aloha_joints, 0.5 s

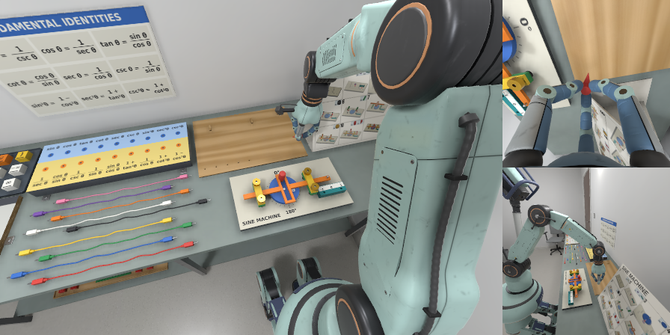R joints 11 22 97 3 50 29, 481 -93 97, 2 0 -100, 75 -66 1, 11, tips 0 -14 146, 12 7 146, -12 7 146. Torso joints 199. Base. Camera 45 194 635, 53 -13 -84, -24 -97 0
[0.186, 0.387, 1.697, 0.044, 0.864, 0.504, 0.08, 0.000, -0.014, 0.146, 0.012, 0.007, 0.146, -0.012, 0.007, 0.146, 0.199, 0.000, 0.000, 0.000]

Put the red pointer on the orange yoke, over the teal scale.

[0.272, 0.228, 1.981, 0.070, 0.749, -0.563, 0.00, 0.000, -0.009, 0.144, 0.006, 0.004, 0.143, -0.004, 0.003, 0.142, 0.199, 0.000, 0.000, 0.000]
